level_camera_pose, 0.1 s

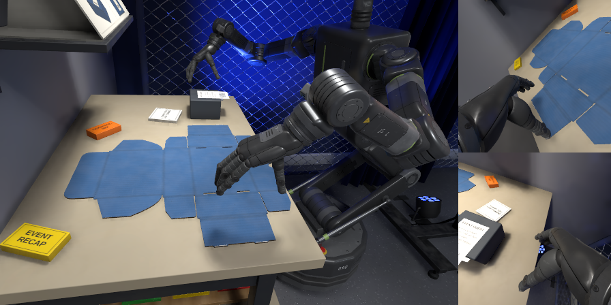R -81 348 1205, 17 92 -36, -98 14 -11, 96, tips 15 -12 123, 21 106 124, 4 106 125, -13 107 122, -28 104 102. L 69 330 446, -3 100 0, 100 3 -2, 96, tips 15 12 123, 21 -106 124, 4 -106 125, -13 -107 122, -28 -104 102. Base. Camera 1234, 4 50 86, 100 -8 0
R480587551517592464402514489096t500500500i500500500m500500500r500500500l500500500 L517582362497600500600503498096t500500500i500500500m500500500r500500500l500500500 B500500500

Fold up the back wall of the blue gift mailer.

R479591534521592468403516485096 L517583361497600500600503498096
